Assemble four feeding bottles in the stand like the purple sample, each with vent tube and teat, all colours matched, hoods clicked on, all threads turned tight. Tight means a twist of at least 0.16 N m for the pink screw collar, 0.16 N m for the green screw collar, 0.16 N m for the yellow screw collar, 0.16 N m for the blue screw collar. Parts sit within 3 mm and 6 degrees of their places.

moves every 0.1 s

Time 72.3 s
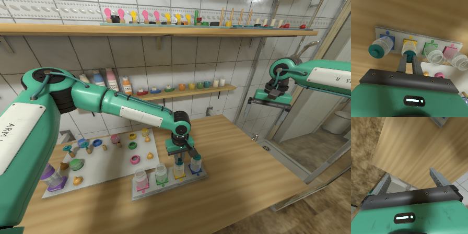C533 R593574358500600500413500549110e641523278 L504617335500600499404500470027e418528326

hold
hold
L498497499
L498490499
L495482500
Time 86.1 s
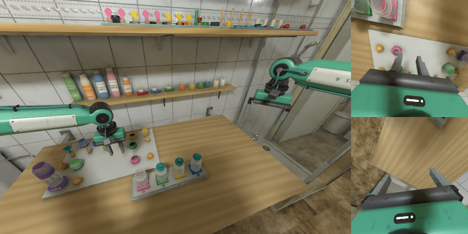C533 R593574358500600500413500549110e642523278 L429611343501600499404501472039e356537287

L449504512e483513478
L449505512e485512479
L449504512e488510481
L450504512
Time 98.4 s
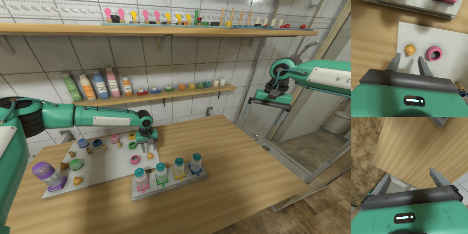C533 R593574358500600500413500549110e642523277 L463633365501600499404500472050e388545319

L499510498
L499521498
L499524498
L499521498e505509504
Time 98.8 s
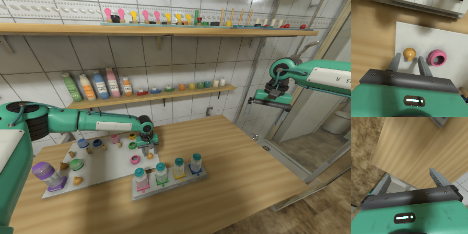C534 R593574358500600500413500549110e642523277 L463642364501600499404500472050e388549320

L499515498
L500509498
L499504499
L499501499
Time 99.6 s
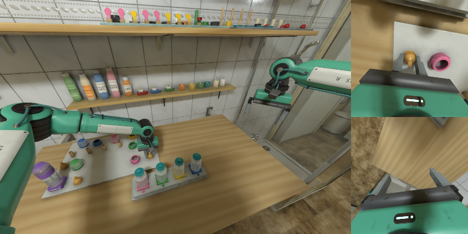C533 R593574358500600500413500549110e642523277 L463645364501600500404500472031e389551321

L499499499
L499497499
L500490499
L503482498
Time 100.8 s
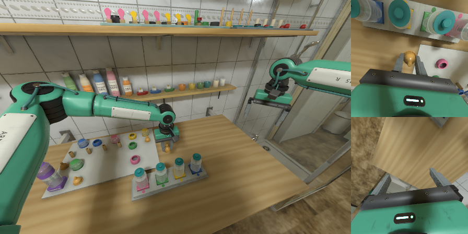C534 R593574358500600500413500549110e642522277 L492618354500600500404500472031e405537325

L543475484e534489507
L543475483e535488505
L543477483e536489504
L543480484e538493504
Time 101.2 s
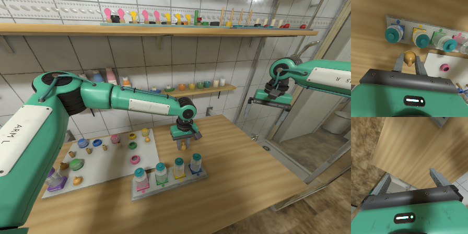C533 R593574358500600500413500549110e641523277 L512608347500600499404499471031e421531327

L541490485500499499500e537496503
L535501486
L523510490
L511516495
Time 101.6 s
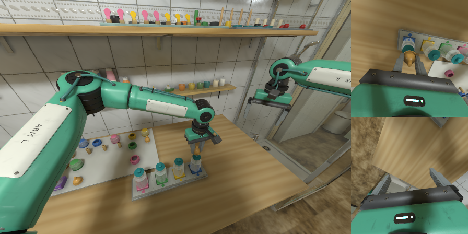C533 R593574358500600500413500549110e641522278 L525610342500600499404500471031e434530329

L503514497
L500509498
L500504499
hold
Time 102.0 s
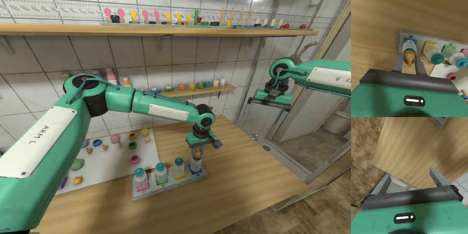C533 R593574358500600500413500549110e641522277 L526614342500600499404500471031e437533329

hold
hold
hold
hold
L498499499
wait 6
L499501499
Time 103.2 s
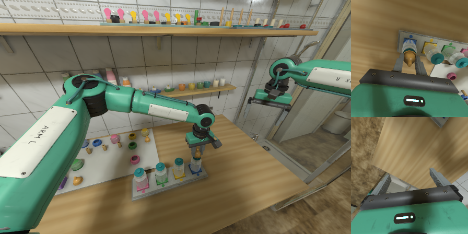C533 R593574358500600500413500549110e641522277 L526614342500600499404500471031e436533329

L499504498
L499505498
L499505499
L499503499
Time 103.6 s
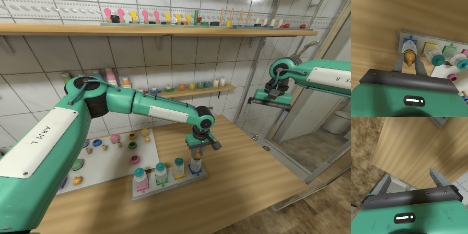C533 R593574358500600500413500549110e641522277 L526616342500600499404500471031e437535330

L499502499
hold
hold
hold
L499499499500500500515
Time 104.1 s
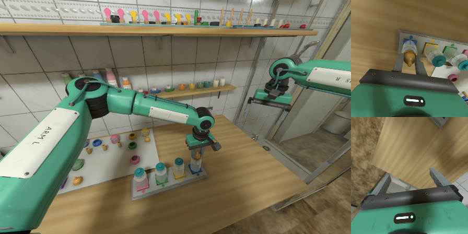C533 R593574358500600500413500549110e641522277 L526617342500600499404500471031e437535330

hold
hold
hold
L499494499
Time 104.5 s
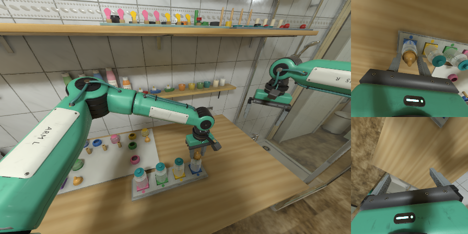C533 R593574358500600500413500549110e641522277 L526617342500600499404500471046e437535330

L499486499
L498477499e499487496
L497468500
L491463505
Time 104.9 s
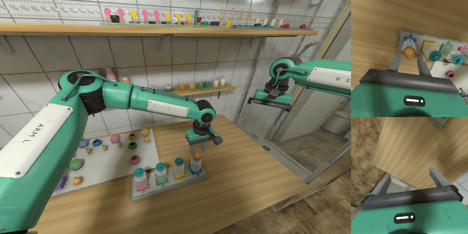C533 R593574358500600500413500549110e641522277 L525607342500600499404500471046e435530328

L481464512
L471476519500500500503
L464494526e473502498
L462509528e474509500
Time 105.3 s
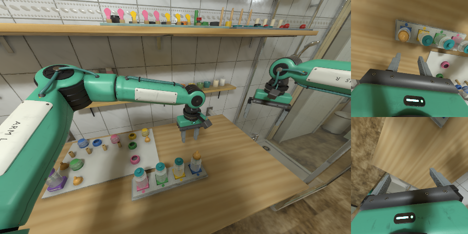C533 R593574358500600500413500549110e641522278 L514598351501600500404500471049e425527326

L462516527500501500500e475514501
L462519526e476516501
L463520526e479516501
L463520526e480516500
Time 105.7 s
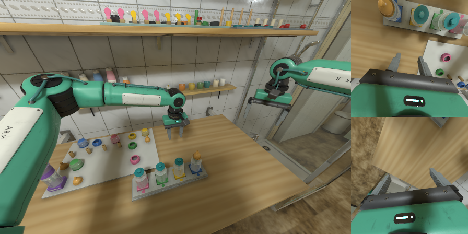C534 R593574358500600500413500549110e641523277 L498606363501600499404501472049e413533326

L462520526e481517500
L463520526e483518500
L463520526e484517499
L463520526e487516499
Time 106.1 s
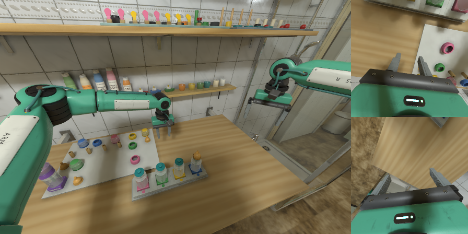C534 R593574358500600500413500549110e642523277 L482615375501600500404501472049e405540325

L463520526e488516499
L463519526500501500500e491516500
L462520526
L465519525
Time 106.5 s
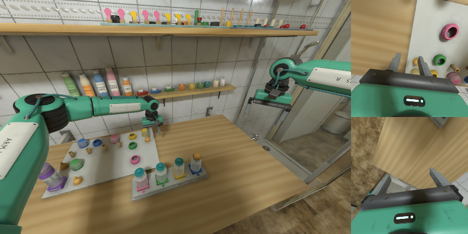C533 R593574358500600500413500549110e642523277 L468623386501600499404501472049e399547325

L468517523
L473513519
L479511514
L485507509
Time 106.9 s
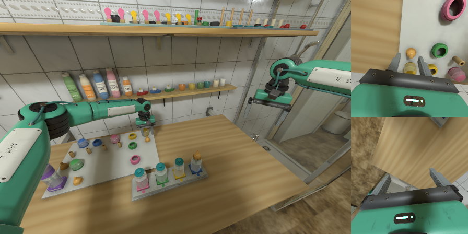C534 R593574358500600500413500549110e642523277 L455631396501600499404501472049e398553325

L491504505
L495501502
L498500500
hold
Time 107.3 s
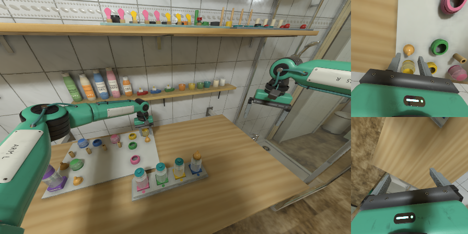C534 R593574358500600500413500549110e642523277 L451633398501600500404501472049e397554325

hold
hold
hold
L500499499
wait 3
L500510498e506503503
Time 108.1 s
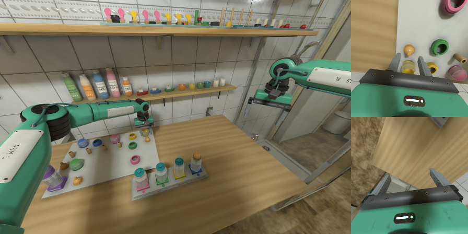C534 R593574358500600500413500549110e642523277 L452633398501600500404501472049e398554325

L500521498
L501524499
L500522499
L500515499
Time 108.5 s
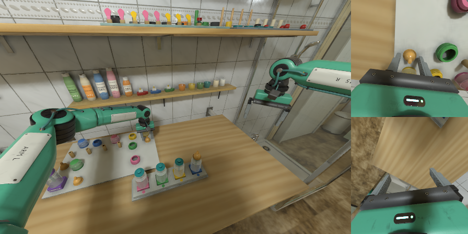C534 R593575358500600500413500549110e642523277 L452643398501600499404501472049e399559326

L499509499
hold
hold
L500499499500500500472
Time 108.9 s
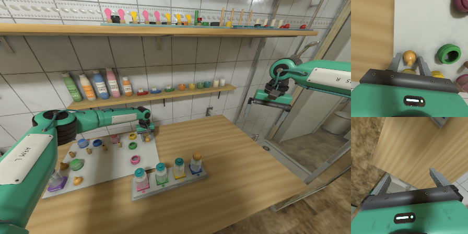C534 R593574358500600500413500549110e642523277 L452646398501600500404501472049e400560326

hold
hold
hold
L499498498
L501491497
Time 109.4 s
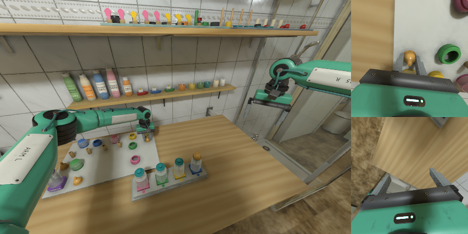C534 R593574358500600500413500549110e642523277 L452645398501600499404501472031e400560326

L504484494
L510480486
L517478477e497485498
L524477470e498480497
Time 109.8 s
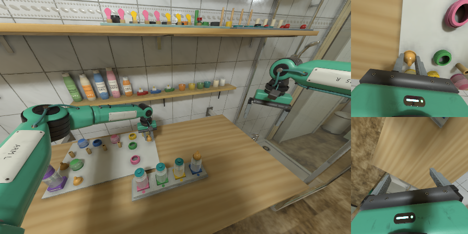C534 R593574358500600500413500549110e642523277 L458636391501600500404501472031e398554325

L528477466
L528478464
L528478464
L528478464
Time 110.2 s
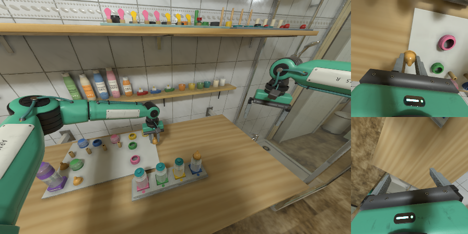C534 R593574358500600500413500549110e642523277 L471627375501600500404501472031e397546324

L529478464500499500500e508483500
L530478464e511483501
L530478464e511485501
L529478464e512485501
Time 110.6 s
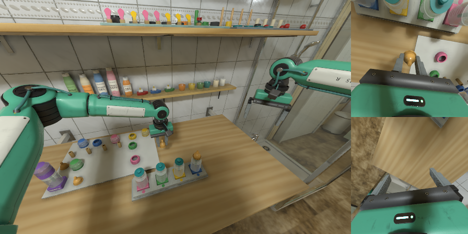C533 R593574358500600500413500549110e642523277 L484617359500600500404500471031e400538324

L528478464e516485502
L528479464e517486502
L529481464e519486502
L527488466
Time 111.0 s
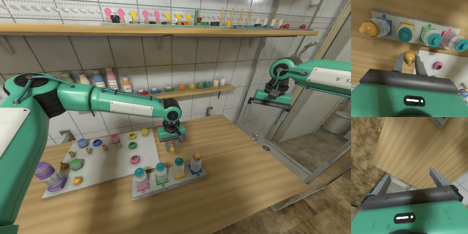C533 R593574358500600500413500549110e642523277 L497609344500600500404500471031e408531324

L524495469
L517505477
L510512486
L504512493499499499500
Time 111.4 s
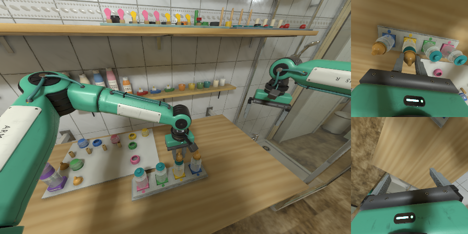C533 R593574358500600500413500549110e641523278 L504612335500600499404500471031e415530326

L500508497
hold
L499500499
hold
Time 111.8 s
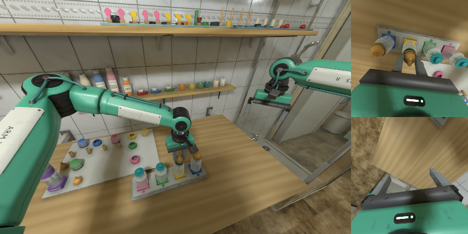C533 R593574358500600500413500549110e641523277 L504613335501600499404500471031e415532326

hold
hold
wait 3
L499502499
L499505499501500500500
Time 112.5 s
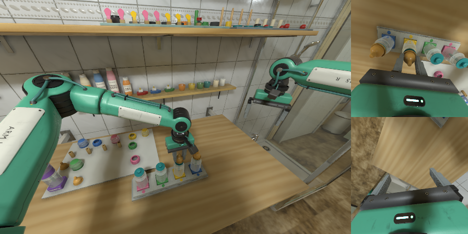C533 R593574358500600500413500549110e641523278 L504614335500600499404500471031e415532327

L499506499
L499505498
L499503498
L499501499
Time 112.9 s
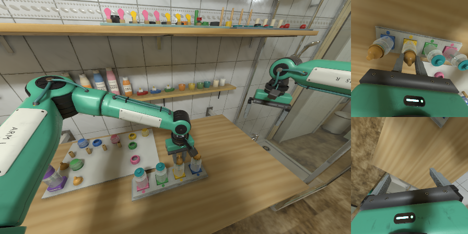C533 R593574358500600500413500549110e641523277 L504616335500600499404500471031e415533327

hold
hold
L499499499500500500515
hold
hold
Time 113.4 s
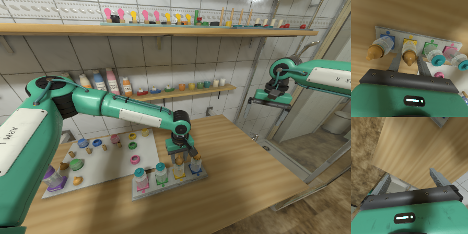C533 R593574358500600500413500549110e641523277 L504617335500600499404500471046e415533327

hold
L499498499
L499490499e501494498
L499480499500501500500e499488496
L498470498500503500500
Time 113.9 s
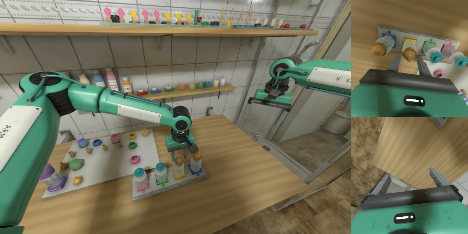C534 R593574358500600500413500549110e641523277 L504611335500600499404500472046e415530326

L494463498500506500500
L484459498500508500500
L472461498500509500503
L459477497500510500500e461495484
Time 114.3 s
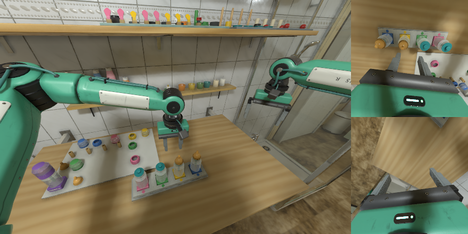C533 R593574358500600500413500549110e641523278 L495594335500600500401500484049e406524321

L450495496500511500500e455504483
L447508496499511500500e453512482
L448515496499510500500
L449518496500510501500
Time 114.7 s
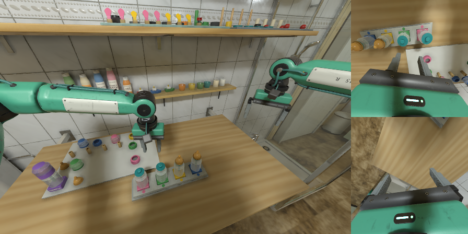C533 R593574358500600500413500549110e642523278 L473598333501600499400501501049e385528312

L449518496500510501500
L449518495500510500500e460518473
L449518496500510500500e462517470
L450517496500511501500e464520469
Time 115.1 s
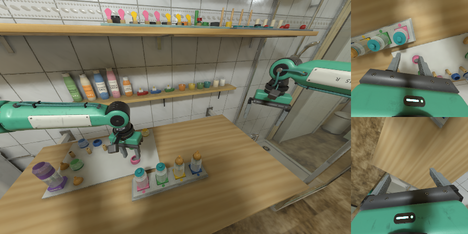C533 R593574358500600500413500549110e642523278 L451607332501600499401501517049e366537300

L450518496500511501500e467520467
L449518496500510500500e468520463
L449518495500510500500e472518462
L450518495500510501500
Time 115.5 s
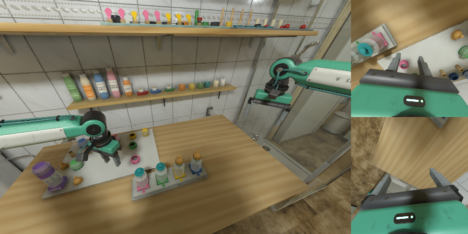C533 R593574358500600500413500549110e642523278 L428615330501600499406501533049e352545282

L451517496500510501500
L450517496500510500500
L449518496500510500500
L450518496500510501500
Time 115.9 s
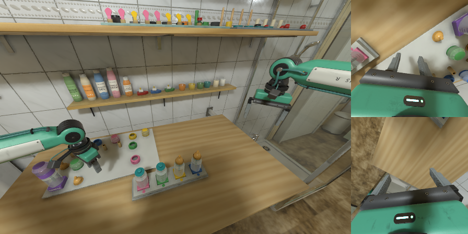C533 R593574358500600500413500549110e642523278 L406623329502600499412502547049e343554264

L451517496500510501500
L455516496500510501500
L460514496500509501500
L468511497500507500500
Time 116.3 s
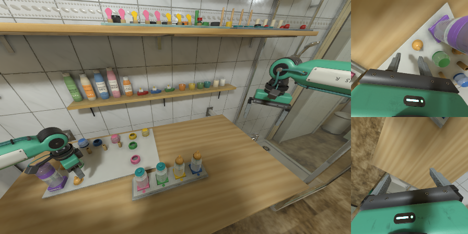C533 R593574358500600500413500549110e642523278 L387631328501600499420501559049e339560250

L476508498501505500500
L485505498501503501500
L491502498
L496500499500501500500
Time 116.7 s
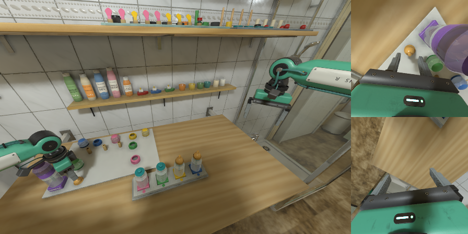C533 R593574358500600500413500549110e642523278 L380633328501600500422501563049e338562246

hold
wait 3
L501499499
L502499499
hold
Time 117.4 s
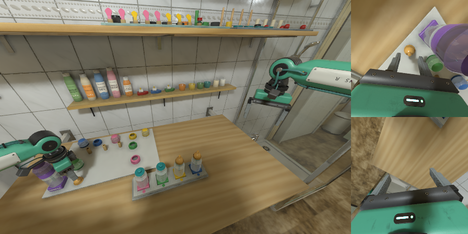C533 R593574358500600500413500549110e642523278 L380633328501600500422501563049e338562246

hold
hold
L500509499
L500520499
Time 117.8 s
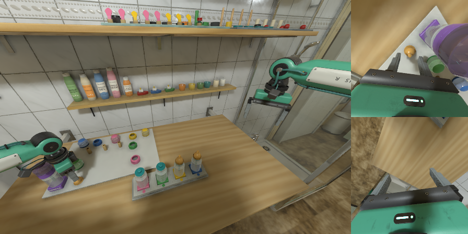C533 R593574358500600500413500549110e642523278 L380636328501600500422501563049e338562246

L500524500
L500521500
L500515499
L500509498e501498506
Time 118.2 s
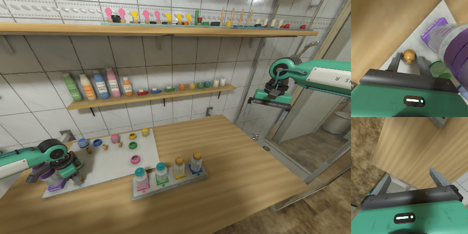C533 R593574358500600500413500549110e642523278 L380645328501600500422501563049e339562249

Le501497505
L500500499
hold
L501499500500500500471
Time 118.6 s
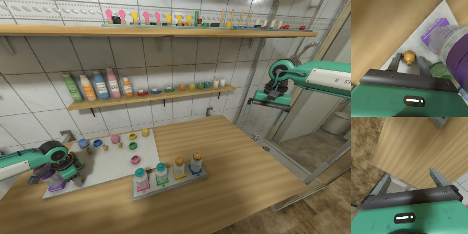C533 R593575358500600500413500549110e642523278 L380646328501600500422501563049e339562249

hold
hold
L500499499
L500497499
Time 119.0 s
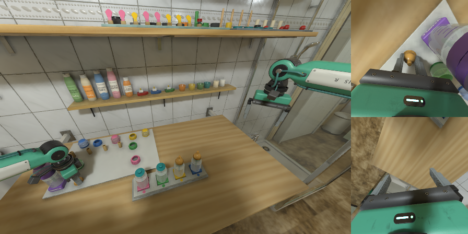C533 R593575358500600500413500549110e642523278 L380646328501600500422501563030e339562249

L502490499500499500500
L506482499500497500500
L516477499500494500500
L527476499500492501500
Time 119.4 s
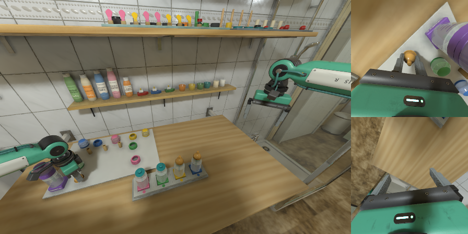C533 R593575358500600500413500549110e642523278 L384640328501600500419501559030e339562249

L537476499500490501500
Re498500502 L545476500500488500500e506488527
L548478500500488499500e508484531
L549478500500488500500e511486536
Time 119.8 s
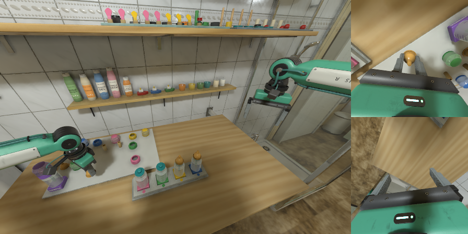C533 R593574358500600500413500549110e642522278 L405627328500600500409500542030e341556259

L549479499500488500500e513485537
L549480500500488499500
L549480500500488499500
L549480499500488500500
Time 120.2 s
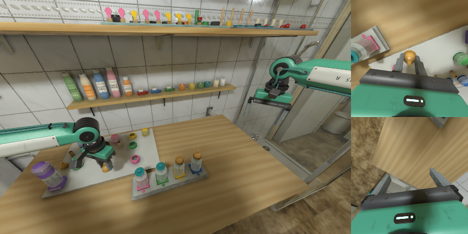C533 R593574358500600500413500549110e642522278 L426618328500600499403500525030e348549276

L549481499500487500500
L550480500500487499500e528480540
L550480500500488499500e532479539
L549480500500488499500e535480537
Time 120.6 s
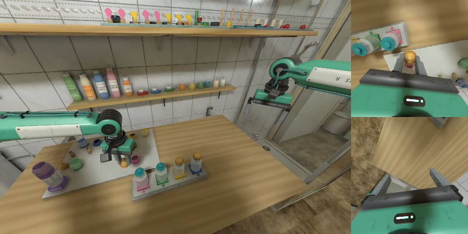C533 R593574358500600500413500549110e642522278 L448611328500600499400500506030e361541294

L548480500501488499500e538481534
L548480499501488500500e539481532
L549484499500488500500e542483531
L549489499500488499500e544486528
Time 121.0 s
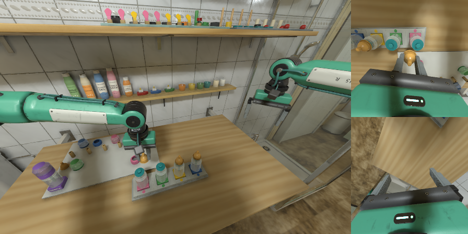C533 R593574358500600500413500549110e642522278 L470603328500600499401499487030e378532309

L543502499500489499500e540494525
L534515499500490499500e535503522
L520521499501492499500
L508521499501495499500
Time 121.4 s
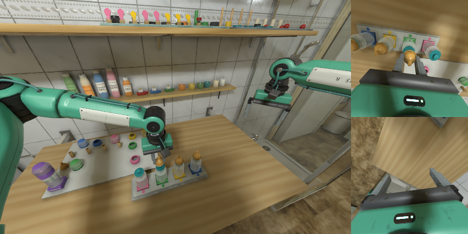C533 R593574358500600500413500549110e641522277 L483610328500600499404500473030e392531318

L502515499500497499500
L500509499500498500500
L499504499
hold
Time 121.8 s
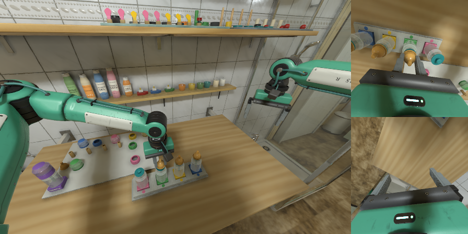C533 R593574358500600500413500549110e641522277 L484614328500600499404500471030e394534319

hold
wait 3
L498499499
L497500499
hold
